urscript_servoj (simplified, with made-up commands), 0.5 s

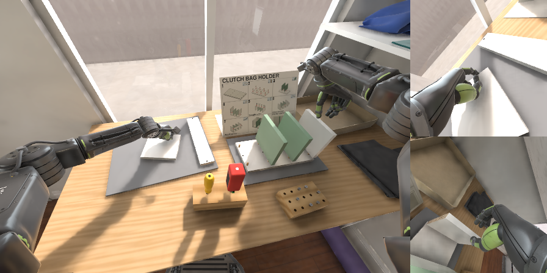R joints 101 36 -113 46 70 -97 82, 579 -476 221, -28 -4 -96, 17 -99 0, 30, tips 15 24 125, 23 69 125, 6 69 126, -10 40 66, -22 39 60. L joints 68 38 -88 81 46 -52 55, 599 187 24, -3 0 -100, -100 6 3, 0, tips 32 -78 94, 29 -110 121, 5 -40 64, -10 -37 59, -22 -37 55. Torso joints 438. Base. Head 0 47. Camera 105 -1 606, 68 0 -74, 0 -100 0
right: servoj([1.7569, 0.6228, -1.9647, 0.8109, 1.2210, -1.7007, 1.4398])
right: rq_move(175)
right: set_thumb([0.015, 0.024, 0.125])
right: set_index([0.023, 0.069, 0.125])
right: set_middle([0.006, 0.069, 0.126])
right: set_ring([-0.010, 0.040, 0.066])
right: set_little([-0.022, 0.039, 0.060])
left: servoj([1.1906, 0.6561, -1.5355, 1.4143, 0.7992, -0.9052, 0.9527])
left: rq_move(255)
left: set_thumb([0.032, -0.078, 0.094])
left: set_index([0.029, -0.110, 0.121])
left: set_middle([0.005, -0.040, 0.064])
left: set_ring([-0.010, -0.037, 0.059])
left: set_little([-0.022, -0.037, 0.055])
set_torso([0.438])
set_base([0.000, 0.000, 0.0000])
set_head([0.0009, 0.8234])

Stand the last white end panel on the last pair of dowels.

right: servoj([1.7588, 0.6238, -1.9646, 0.8123, 1.2209, -1.7020, 1.4398])
right: set_index([0.023, 0.069, 0.126])
right: set_little([-0.021, 0.039, 0.059])
left: servoj([1.1911, 0.7519, -1.5808, 1.6035, 0.7979, -0.8630, 0.9050])
left: set_middle([0.006, -0.040, 0.064])
left: set_ring([-0.010, -0.038, 0.059])
set_base([0.000, 0.000, -0.0001])
set_head([-0.0015, 0.8220])
